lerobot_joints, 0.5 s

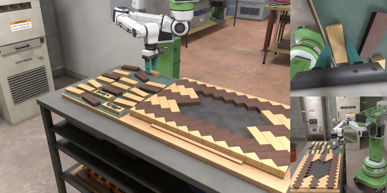R joints 119 99 -90 131 -83 85 -20, 500 -244 51, 0 -1 -100, 53 -85 0, 40. Torso joints 325. Base. Camera 1894 -658 618, -86 23 -45, 27 96 -2
{"j1.pos": 118.7, "j2.pos": 98.8, "j3.pos": -89.6, "j4.pos": 131.4, "j5.pos": -83.4, "j6.pos": 84.8, "j7.pos": -19.9, "grip.pos": 42, "t1.pos": 324.6, "forward.pos": 0.0, "left.pos": 0.0, "turn_left.pos": 0.0}

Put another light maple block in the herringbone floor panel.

{"j1.pos": 118.7, "j2.pos": 99.5, "j3.pos": -88.4, "j4.pos": 131.2, "j5.pos": -82.0, "j6.pos": 85.3, "j7.pos": -20.0, "grip.pos": 27, "t1.pos": 324.7, "forward.pos": 0.0, "left.pos": 0.0, "turn_left.pos": 0.0}
